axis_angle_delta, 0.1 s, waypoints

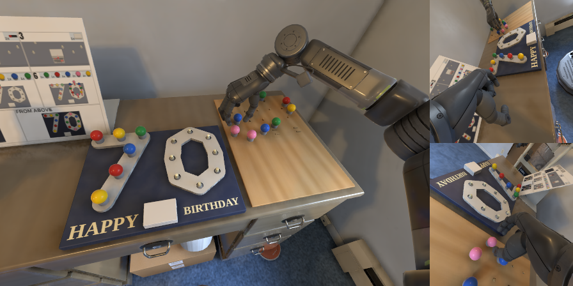R 584 -212 72, 0 0 -100, 1 100 0, 37, tips 15 21 124, 23 73 126, 6 72 125, -10 40 66, -22 39 59. L 440 343 153, 0 0 -100, -47 88 0, 32, tips 16 -15 108, 16 -79 109, 6 -44 74, -10 -40 66, -21 -39 59. Base. Head -15 33. Camera 223 -23 412, 62 -22 -75, -25 -97 8

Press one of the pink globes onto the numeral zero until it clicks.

right position: 0.0 -0.1 -1.0; rotation: -0.92 -0.38 -0.12 0.3; gripper: 3.6; thumb: 0.0 0.0 0.0; middle: 0.0 0.0 0.0; ring: 0.0 0.0 0.0; little: 0.0 0.0 0.0
left position: 0.0 0.1 0.0; rotation: 0.74 -0.38 -0.56 0.3; gripper: 3.3; thumb: 0.0 0.0 0.1; index: 0.0 -0.1 0.0; middle: 0.0 0.0 0.0; ring: 0.0 0.0 0.0; little: 0.0 0.0 0.0
base: 0.0 0.0 0.0
head: 0.1 -0.1
